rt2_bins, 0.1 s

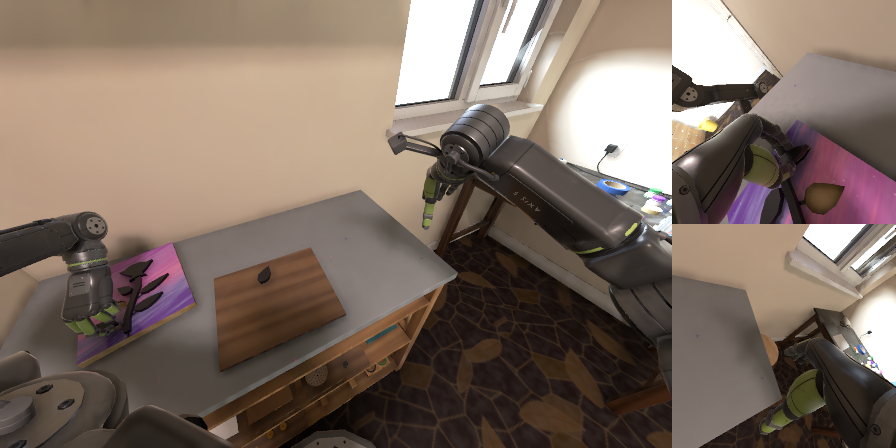R 568 -30 246, 0 0 -100, 100 0 0, 96, tips 15 -12 123, 21 106 124, 4 106 125, -13 107 122, -28 104 102. L 167 610 42, -2 -1 -100, 81 59 -2, 13, tips 15 -33 124, 24 -61 126, 7 -60 125, -10 -43 56, -22 -41 51. Base. Camera 102 31 547, 73 25 -64, 33 -94 0

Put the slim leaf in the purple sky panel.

0 128 128 128 128 128 128 0 128 128 128 128 128 128 128 128 128 128 128 128 128 128 128 128 128 126 128 128 128 255 128 128 128 128 128 128 128 128 128 128 128 128 128 128 128 128 128 128
